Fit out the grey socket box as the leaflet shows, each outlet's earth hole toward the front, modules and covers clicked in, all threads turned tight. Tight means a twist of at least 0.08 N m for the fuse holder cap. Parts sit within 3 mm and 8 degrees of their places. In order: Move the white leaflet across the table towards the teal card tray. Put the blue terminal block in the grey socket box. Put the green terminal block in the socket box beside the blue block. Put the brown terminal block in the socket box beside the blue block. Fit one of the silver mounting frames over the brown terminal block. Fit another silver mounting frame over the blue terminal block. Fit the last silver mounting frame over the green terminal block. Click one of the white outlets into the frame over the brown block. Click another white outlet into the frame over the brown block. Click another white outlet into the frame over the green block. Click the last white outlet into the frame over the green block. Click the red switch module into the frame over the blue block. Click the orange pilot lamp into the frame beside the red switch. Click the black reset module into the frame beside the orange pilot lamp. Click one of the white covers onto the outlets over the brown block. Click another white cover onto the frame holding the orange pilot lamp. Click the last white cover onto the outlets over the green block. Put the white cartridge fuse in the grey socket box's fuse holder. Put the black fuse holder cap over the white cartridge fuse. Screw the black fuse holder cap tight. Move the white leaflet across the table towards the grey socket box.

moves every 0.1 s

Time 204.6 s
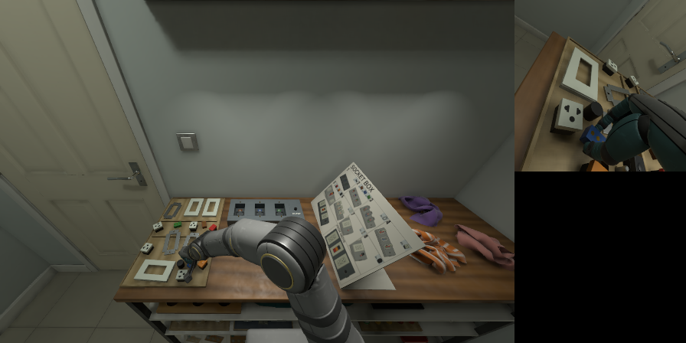C535 R441662334500600500414500552006t513526605i514553606m506537558e517567288

R523452522500510500500m500500497
R536455535500516500500
R549468549500522500500
R557480557500526500500t502516495m500500498
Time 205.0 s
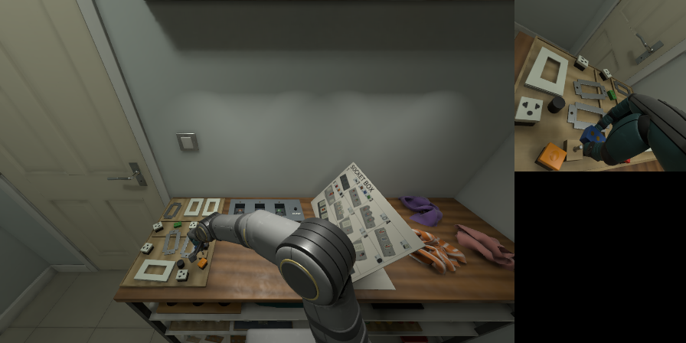C535 R451647344500600500424500564006t512526605i514553606m506537556e524561284

R561491562500528500500
R563496564500529500500
R563499564500529500500m500501498
R564500564500529500500
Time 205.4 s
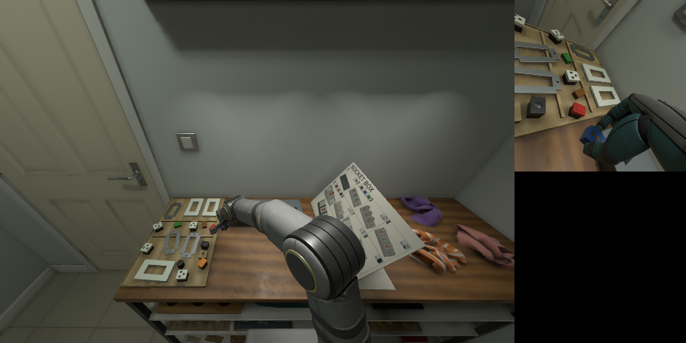C535 R471645365499600500449500586006t513526605i514553606m506537554e526562286

R563500563501529500500
R563503563501529499500
R560513560501528499500
R555524555500525499500
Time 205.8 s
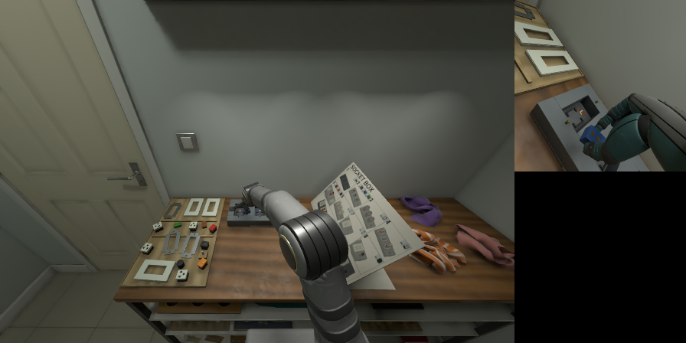C535 R492646386499600500480500598007t513526605i514553606m506538553e524567294

R543530543501519500500
R530528530501513500500
R517519516501508500500
Rt503516495
